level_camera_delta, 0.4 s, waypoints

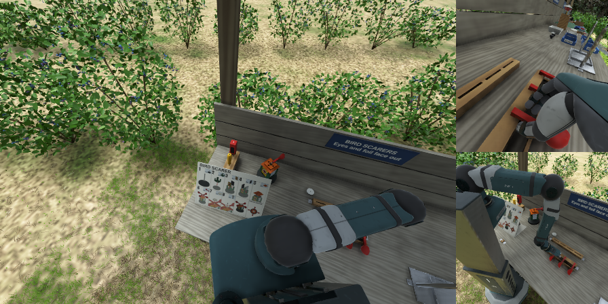R 600 1000 220, 12 90 42, 96 1 -29, 27, tips 15 26 125, 21 68 126, 4 67 125. Base. Camera 1051, 0 80 60, 100 0 0

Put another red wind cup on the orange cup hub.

R500509500500500500497t500503500i500497500m500498500 B500500500
